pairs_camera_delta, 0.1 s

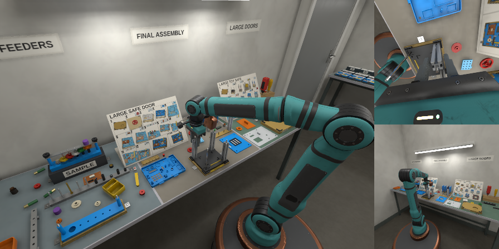R 42 96 1001, -1 83 56, -56 -47 68, 34. Base. Camera 771, 1 -83 -56

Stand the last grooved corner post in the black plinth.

position x=+0 y=-12 z=-8 rotation rx=+0.0 ry=+0.0 rz=+0.1
